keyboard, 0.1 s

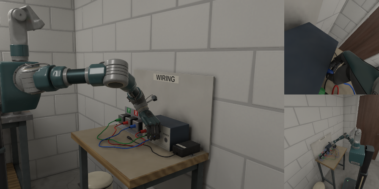R 67 400 1117, 10 99 7, 59 0 -81, 11, tips 16 31 125, 22 57 126, 4 57 126, -13 53 123, -27 51 109. Base. Camera 459, 0 16 99, 100 -1 0

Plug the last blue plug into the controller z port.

> d1 r1 w1 x11 thumb 1 5 -5 index 0 -2 -2 middle 0 -2 -1
